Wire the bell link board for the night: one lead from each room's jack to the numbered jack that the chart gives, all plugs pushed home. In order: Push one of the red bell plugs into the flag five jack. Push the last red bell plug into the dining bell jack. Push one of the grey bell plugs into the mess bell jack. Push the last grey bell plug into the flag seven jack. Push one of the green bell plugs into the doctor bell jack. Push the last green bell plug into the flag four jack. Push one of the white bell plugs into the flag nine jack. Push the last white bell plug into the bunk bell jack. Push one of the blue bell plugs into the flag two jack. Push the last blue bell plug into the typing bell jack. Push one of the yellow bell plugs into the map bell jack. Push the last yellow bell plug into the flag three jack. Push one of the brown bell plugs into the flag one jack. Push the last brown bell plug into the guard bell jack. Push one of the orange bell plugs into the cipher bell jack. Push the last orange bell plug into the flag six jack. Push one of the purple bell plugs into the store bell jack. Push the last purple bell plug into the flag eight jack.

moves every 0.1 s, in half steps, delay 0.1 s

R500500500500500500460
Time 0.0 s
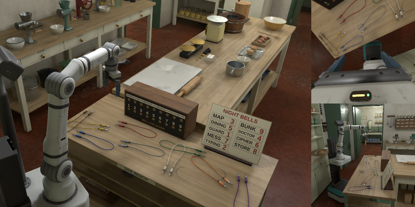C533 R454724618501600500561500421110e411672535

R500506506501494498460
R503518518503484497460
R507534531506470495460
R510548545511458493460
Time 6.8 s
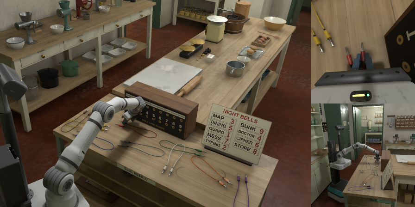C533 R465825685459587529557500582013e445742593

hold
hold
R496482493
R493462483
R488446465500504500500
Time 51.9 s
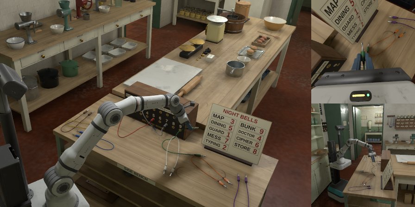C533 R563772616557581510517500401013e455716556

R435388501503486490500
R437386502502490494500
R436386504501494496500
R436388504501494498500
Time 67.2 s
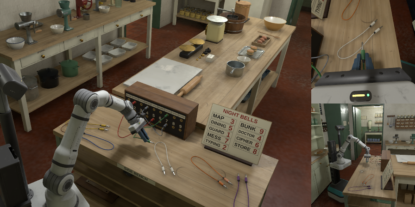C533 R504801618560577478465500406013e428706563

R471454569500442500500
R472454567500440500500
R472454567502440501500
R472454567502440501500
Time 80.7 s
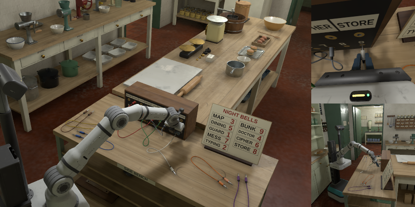C533 R552809644526587542585500448013e466732566

R516500530
R521500535
R515500527
hold
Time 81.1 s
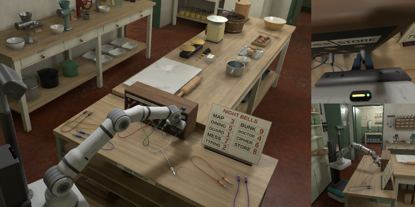C533 R554809647524588540585500448013e468737569

hold
R505500510506500495514
R501500502
R498502499
R497494495
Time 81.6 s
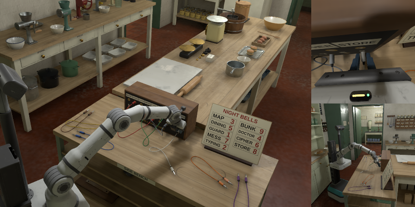C533 R554810648526587542585500448027e467735568

R496476493
R490458484500500500500
R476444461
R465446442500506500500
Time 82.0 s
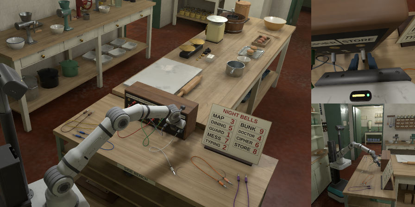C533 R553804645526587542585500448027e464729564

R466462427500524500500
R471480422499544502500
R483498430498556501500
R493506441498558499500
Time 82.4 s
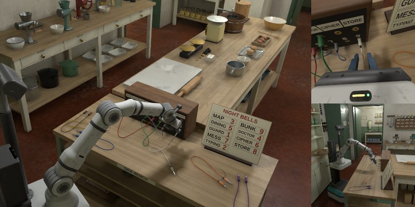C533 R546797630534587536572501431027e454715556

R495510448498558499500
R495510448500560500500
R495510448500560500500
R497510449498560501500
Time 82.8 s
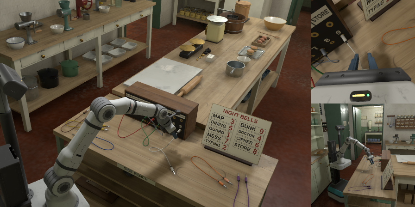C533 R545799619546587519537500407027e450712555

R495510448498560501500
R495510448500560500500
R495510448500558500500
R494510450498558499500
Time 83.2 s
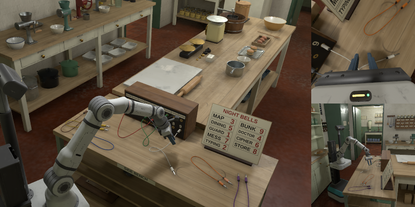C533 R544801608550587498494501400027e449712556

R494510450498560499500
R492508450500560500500
R493510448500558500500
R493510448498558499500
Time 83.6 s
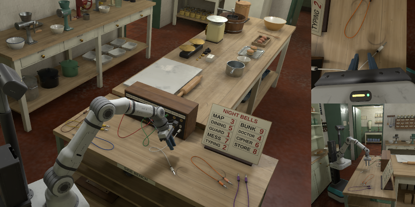C533 R543803597544587477453501412027e451714557

R492510450498558499500
R494510450500558500500
R492516452499556502500
R494522457499552502500
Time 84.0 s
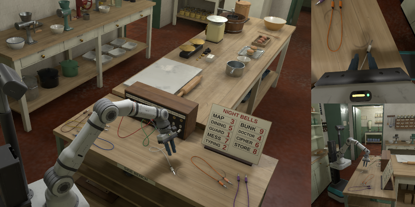C533 R541805587531587461421501439027e456718558

R494538471498534499500
R498546485498516499500
R497532495500506500500
hold
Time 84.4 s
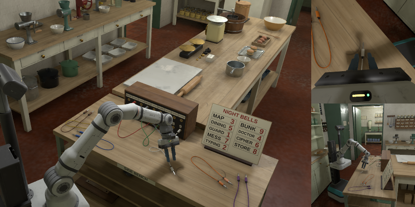C533 R540813581521587455410500457027e460721559

hold
R500500500
R500504500
R503512497500506500500
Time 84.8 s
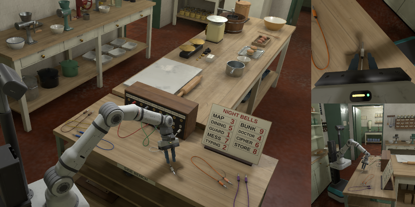C533 R540814581521587455410500457027e460721559

R506524493500514500500
R509534490500518500500
R507536490500516500500
R505534491500510500500
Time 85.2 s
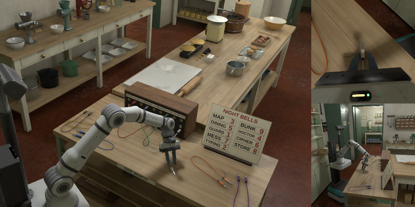C533 R542819580517587453406500466027e464726560

R502532494
R499522496
R499512498
R500506500
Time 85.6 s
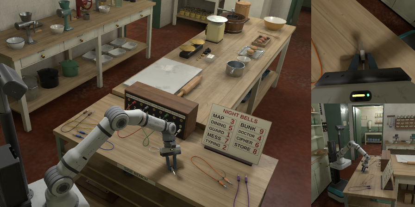C533 R542825579516587453405500469027e466728561

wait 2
R500504500
R500502500499500502473
hold
R500502500500500500500
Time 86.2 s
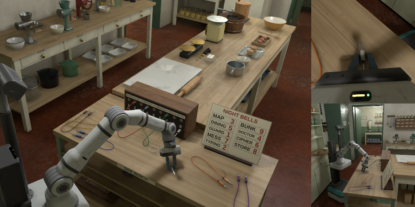C533 R542825579515587452405500469026e466728561

hold
hold
hold
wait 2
R498480499500498500500
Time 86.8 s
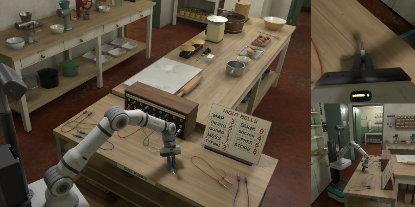C533 R542825579516587453405500469013e466728561

R498458501500494500500
R497438511500482500500
R494436519500468500500
R492430527500454500500
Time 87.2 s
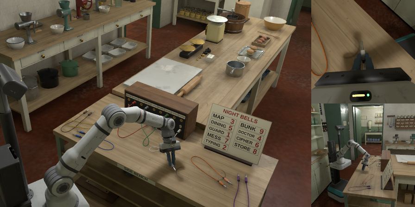C533 R542814581522587455410500457013e461722559

R488428532500446500500
R485434542500442500500
R484444547500442500500
R479452554502442501500
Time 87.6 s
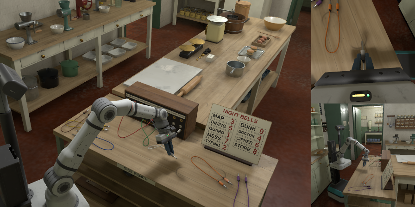C533 R539800589538586467434500425013e450712556

R476458560502442501500
R474466565500442500500
R475472568500444500500
R472478571502442501500
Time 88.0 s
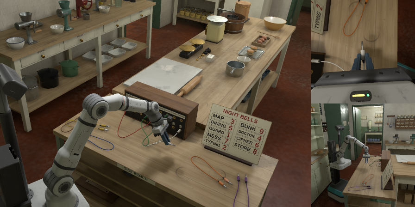C533 R534793603548586485471500404013e441707554

R472480573502442501500
R469482576502442501500
R471484577500442500500
R471484577500442500500
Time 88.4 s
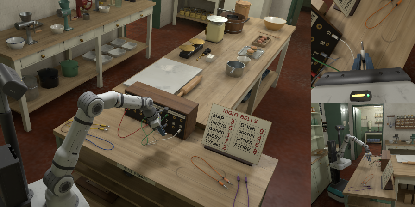C533 R527789619550587506513500401013e437705553

R468484578502442501500
R468486578502442501500
R468486578502440501500
R468486578500440500500
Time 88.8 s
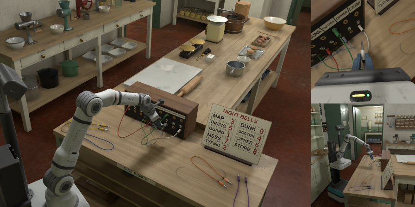C533 R521786635542587526553500415013e436705555

R469486576500442500500
R472490571502448501500
R479498563502456501500
R491508552500470500500
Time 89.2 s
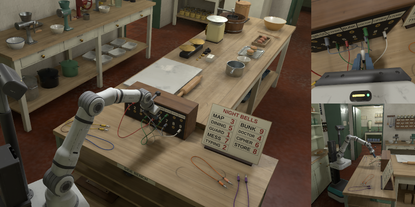C533 R515784650530587540580500441013e438708559

R500520542500482500500
R509528532
R512530522
R509520513
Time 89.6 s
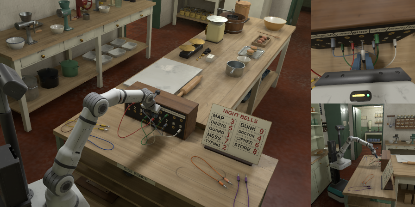C533 R516789657526587542585500447013e442713565

hold
hold
hold
R503498505
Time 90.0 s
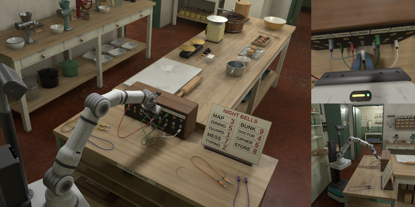C533 R517790658526587542585500447013e443713565

R507498512499500502500
R509500517
R509500517
R511500518
